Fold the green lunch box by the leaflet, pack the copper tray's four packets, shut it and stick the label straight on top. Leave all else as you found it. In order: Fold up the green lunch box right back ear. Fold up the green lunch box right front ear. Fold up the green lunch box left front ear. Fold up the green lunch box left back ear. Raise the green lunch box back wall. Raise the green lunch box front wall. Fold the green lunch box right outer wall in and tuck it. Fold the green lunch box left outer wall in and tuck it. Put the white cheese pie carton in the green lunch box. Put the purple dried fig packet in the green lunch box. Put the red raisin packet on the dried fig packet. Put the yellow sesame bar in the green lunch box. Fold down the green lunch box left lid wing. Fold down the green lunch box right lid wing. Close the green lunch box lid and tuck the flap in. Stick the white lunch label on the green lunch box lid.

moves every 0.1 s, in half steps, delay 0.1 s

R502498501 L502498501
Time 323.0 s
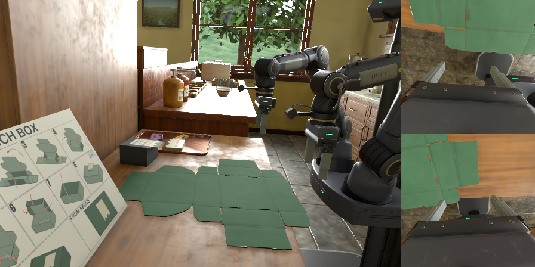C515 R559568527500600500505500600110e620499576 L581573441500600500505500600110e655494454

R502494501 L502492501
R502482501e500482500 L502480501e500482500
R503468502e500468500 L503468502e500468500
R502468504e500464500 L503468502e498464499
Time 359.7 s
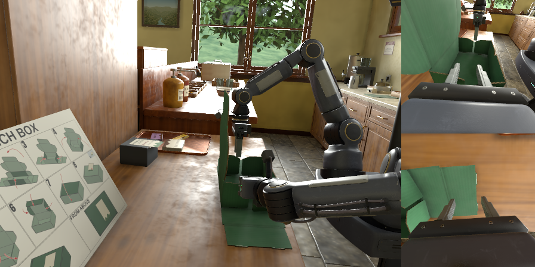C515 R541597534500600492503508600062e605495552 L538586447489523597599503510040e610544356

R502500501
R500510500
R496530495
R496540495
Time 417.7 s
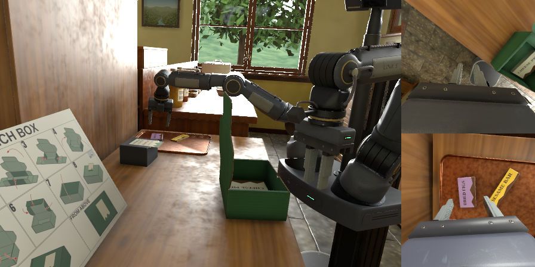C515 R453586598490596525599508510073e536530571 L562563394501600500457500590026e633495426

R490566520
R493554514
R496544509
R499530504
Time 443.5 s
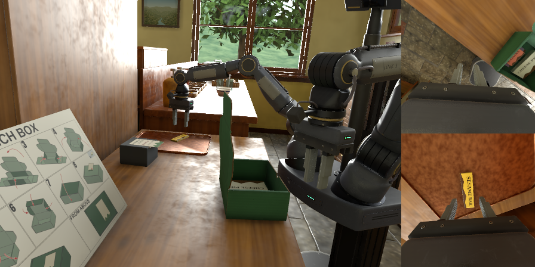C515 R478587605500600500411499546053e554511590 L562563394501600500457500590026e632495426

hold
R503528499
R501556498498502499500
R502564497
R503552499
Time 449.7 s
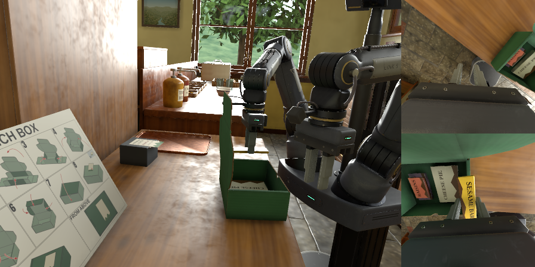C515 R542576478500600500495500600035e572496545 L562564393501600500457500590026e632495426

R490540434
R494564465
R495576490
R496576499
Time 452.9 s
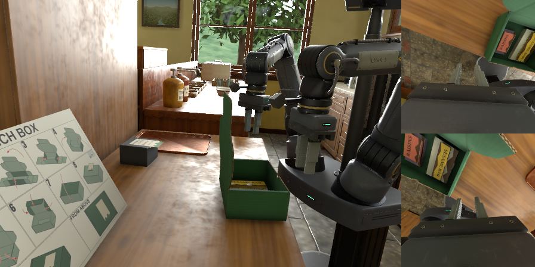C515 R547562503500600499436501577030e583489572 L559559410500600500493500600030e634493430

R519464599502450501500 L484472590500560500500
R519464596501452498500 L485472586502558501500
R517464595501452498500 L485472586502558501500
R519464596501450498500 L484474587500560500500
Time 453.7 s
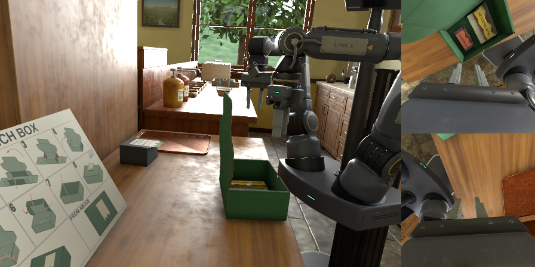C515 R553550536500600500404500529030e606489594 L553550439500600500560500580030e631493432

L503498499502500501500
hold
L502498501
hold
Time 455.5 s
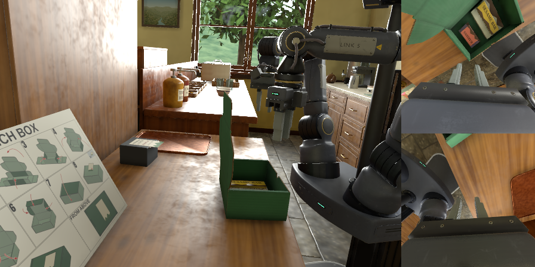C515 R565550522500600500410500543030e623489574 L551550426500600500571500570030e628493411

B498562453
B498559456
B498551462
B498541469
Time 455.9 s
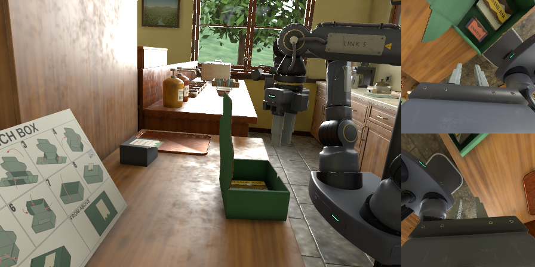C515 R573550510500600500415500553030e639489552 L548550416500600501578500562030e622493390

B498529478
B499516488
hold
hold
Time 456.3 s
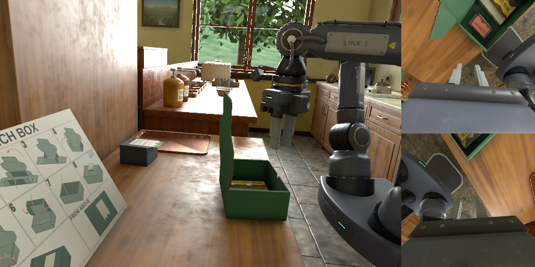C515 R575550505500600500417500556030e643489545 L547550413500600501581500559030e619493383

hold
hold
hold
hold
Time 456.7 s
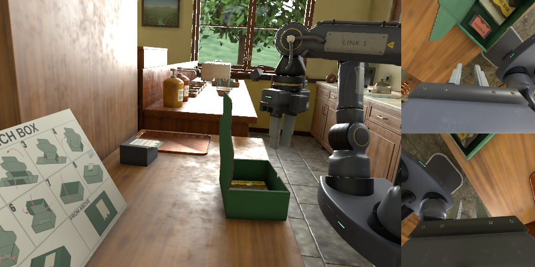C515 R575550506500600500417500556030e643489545 L547550413500600500581500559030e619492383

R496498499500498500500 L497498501500504500500
R466496494500488500500 L468492501500522500500
R434494488500478500500 L437486502500542500500
R416492486500474500500 L421484504499554497500
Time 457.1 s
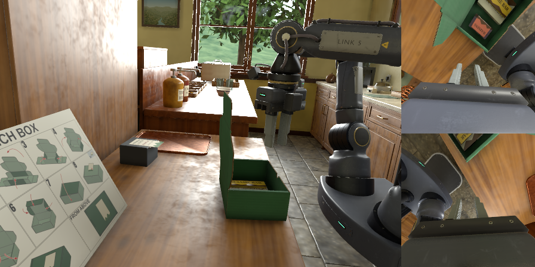C515 R568549504500600500413500549030e636488543 L540548413500600501589500546030e612495384

R413490484500472500500 L417482503499558497500
R416492486500474500500 L420482503500556500500
R416492486500474500500 L427484502500552500500
R416490486500472500500 L456492502500532500500
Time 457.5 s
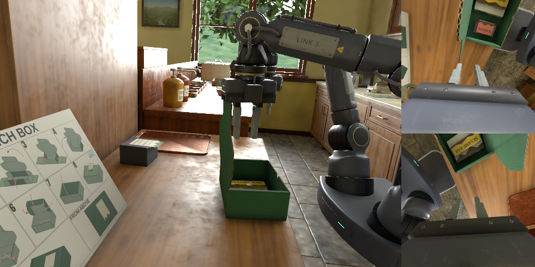C515 R549547501501600500405501531030e618489538 L523545414502600500600498506030e594503388

R416490483500472500500
R416490483500472500500 L501496498
R416492486500472500500
R415492488499474502500
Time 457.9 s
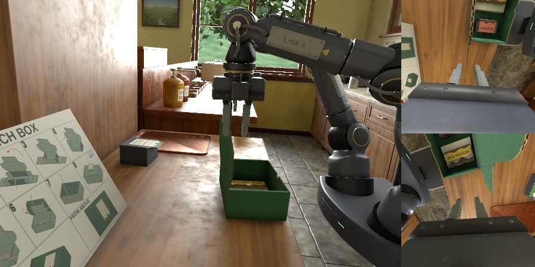C515 R531545498502600500401502511030e600495531 L521544414502600500600498501030e592504389

R421492486499476502500
R453494491500484500500
R484498495
hold
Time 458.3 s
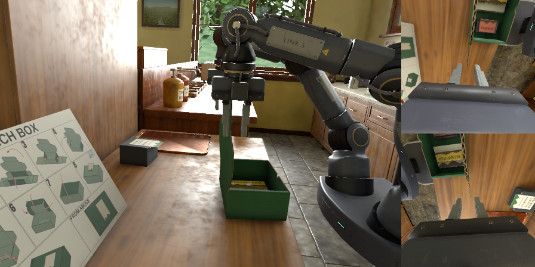C515 R519545496502600500400502499030e590501526 L520545414502600500600498501030e592504389

hold
hold
hold
R501528503 L502530501
R499556502 L502558501
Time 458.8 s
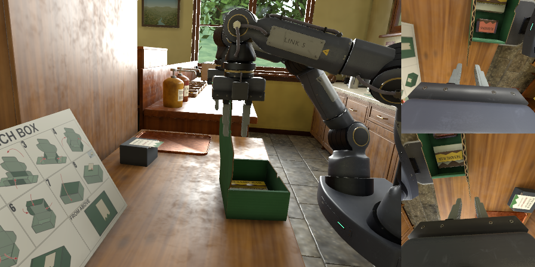C515 R520547496502600500400502499030e590500526 L520547414502600500600498501030e592504389

R497570501 L503572499499500497500
R499566502498498499470 L503566499499500497470
R501540503 L503540502
hold
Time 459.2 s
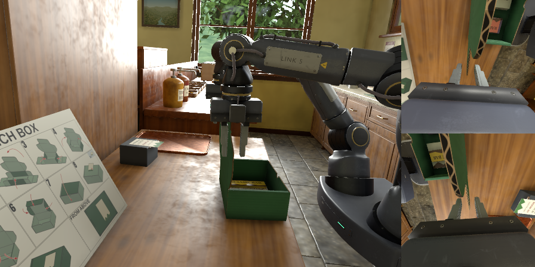C515 R519560496503600500400503498030e589501528 L520560414503600500600497501030e592506386

hold
R503498499
hold
hold
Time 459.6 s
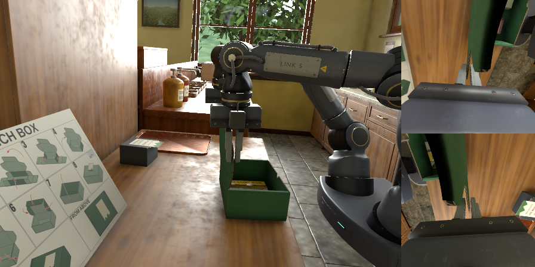C515 R519560496503600500400502498003e589501528 L521560414503600500600497501002e592506386

hold
R503498499500504500500 L504498501500496500500
R514500497501522503500 L514498504501478503500
R525500495501542506500 L524500506499458504500
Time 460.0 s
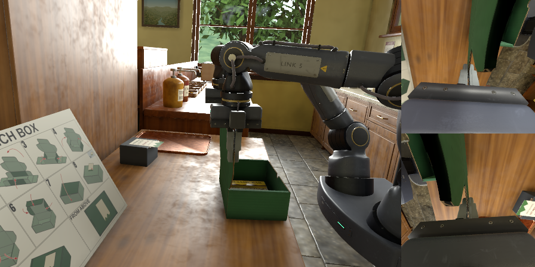C515 R520560496502600500400502504002e590501529 L521560414502600500600498508002e593505386

R530500494501552506500 L530500510501448506500
R530500491501554503500 L528500511501446506500
R529500488499554504500 L529500514502446504500
R530500486499554504500 L529500514502446504500
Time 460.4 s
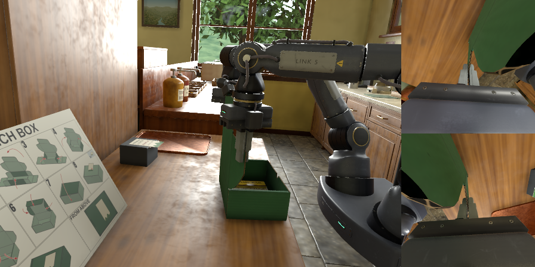C515 R526560495498600500409498542002e597496529 L527560415499600500589501545002e601500385

R529502485499554504500 L527502517501446506500
R526502481498554503500 L525502521503446507500e523488501
R528502480497556505500 L524502522503444507500
R525502480497554505500 L522502521504446505500
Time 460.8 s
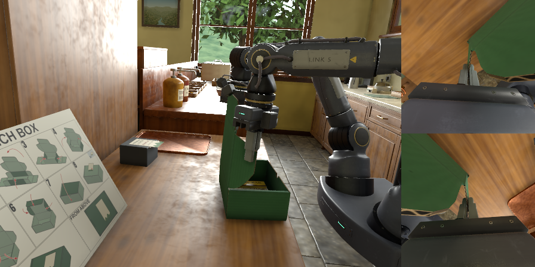C515 R531560492494600500433496574002e603493529 L533560419495600500565504576002e607496386

R523504479496552507500 L521504523505448508500
R524506478496552509500 L522506524505448510500
R522508476494552513500 L521508526507446514500
R521508475491550513500 L520508525507448514500
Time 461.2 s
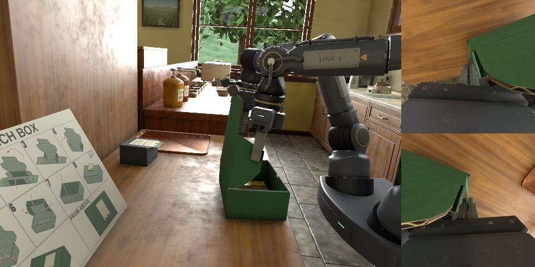C515 R535561487487599500465496594002e609490528 L537562423488599500531504595002e613493387

R522510476490550515500 L520510525508450517500
R524514478491546521500 L522514521509454523500
R529524485493534533500 L526524515507466533500
R533534493493522543500 L531532508504478545500
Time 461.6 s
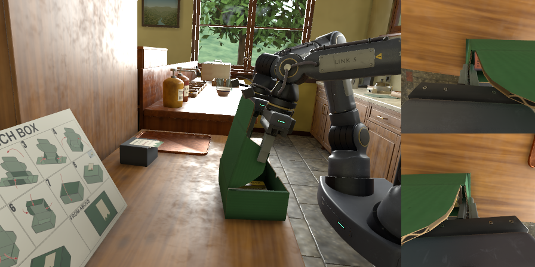C515 R540565483469595500498499600002e618488529 L541565428470595499499500600002e623490388

R534540499496510550500 L534538503501490550500
R529542502499502549500 L529540500499496549500
R523538505502498542500 L521538497498500544500
R517536506502498537500 L517534496497502538500
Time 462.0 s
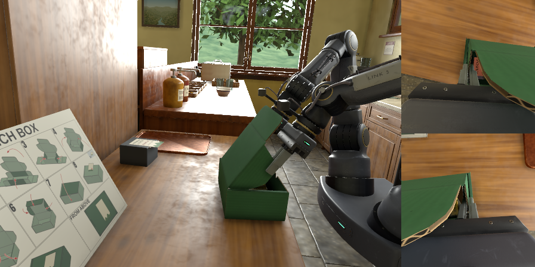C515 R546574483435576499499501600002e627486532 L547575428435576499497499600002e636489387

R514530504503498533500 L514528497495502533500
R511518502501498520500 L510516499497502519500
hold
R502502501
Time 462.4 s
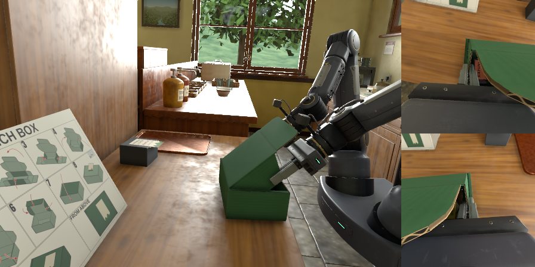C515 R547577483427568499498500600002e627486530 L549578428427568498498500600002e635489387

hold
hold
R502500501500500500518
hold
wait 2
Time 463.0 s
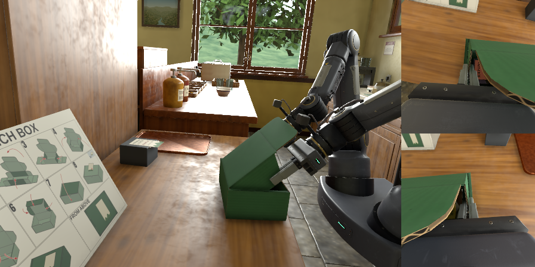C515 R548578483427568499498500600013e627486530 L549578428427568499498500600002e635489387

R502496501500500500506
R522478500
R545458501
R552452505488500492500 L502500501
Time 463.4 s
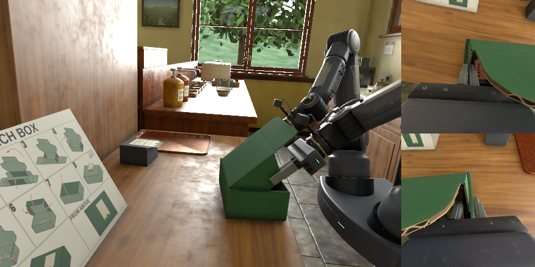C515 R550575483427568498498500600026e631486535 L549578428427569499498500600002e635489387

R546458506476500482500
R529470507464500472500
R514482504456498464503
R504484505450498463500
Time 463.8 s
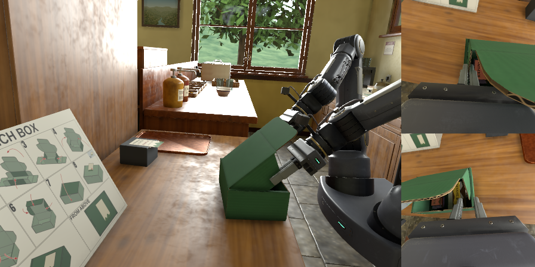C515 R558567484437577484499519598026e643490548 L549578428427568498498500600002e635489387

R502484504449498464500
R502484504449498464500e505506515
R502484504450498463500e494500506
R503482502449498462500
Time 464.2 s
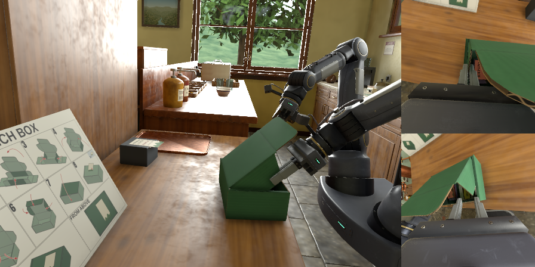C515 R559564485462579451510556582029e645491551 L549578428427568498498500600002e635488387

R502480504449498462500
R502478504447498463500
R502476504447498463500
R501474506447498463500
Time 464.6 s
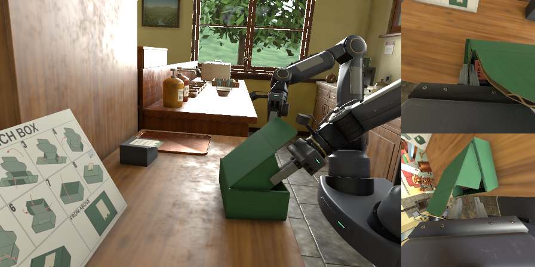C515 R559560487480565427526575561029e638488543 L549578428427568498498500600002e635488387

R500472507449498464500
R500472507447498463500
R499472509449498462500
R499474509449498462500
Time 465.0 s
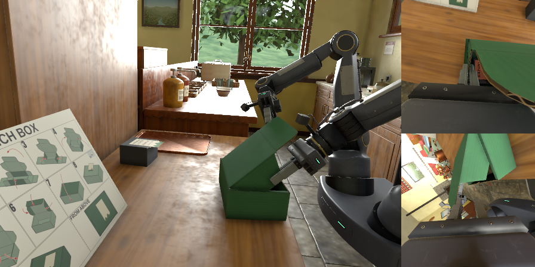C515 R558555488495537407546583531029e621487532 L549578428427568498498500600002e635488387

R500474507449498462500
R501478496456498469500
R501484479469498478500
R504490476483498486500
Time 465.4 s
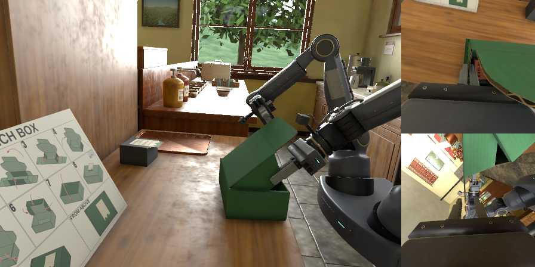C515 R557550489501505400565576505029e608491529 L549578428427568498498500600002e635488387

hold
hold
hold
R502500482
